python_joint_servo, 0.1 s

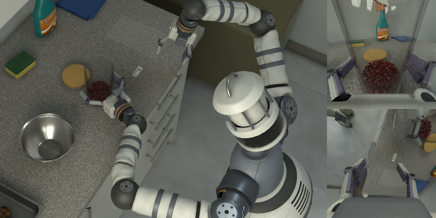R joints 148 43 79 88 116 99 116, 424 -219 177, 20 7 -98, 92 33 21, 80. L joints 103 19 83 92 1 48 94, 619 -53 62, 90 -41 -12, -41 -91 0, 120. Torso joints 416. Camera -9 906 1588, 21 -53 -82, -88 -47 8
right.servo_j([2.590, 0.758, 1.382, 1.537, 2.022, 1.736, 2.022])
right.gripper.move(0.080)
left.servo_j([1.798, 0.333, 1.444, 1.609, 0.014, 0.846, 1.642])
left.gripper.move(0.120)
torso.move(0.416)

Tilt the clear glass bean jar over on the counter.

left.gripper.move(0.086)
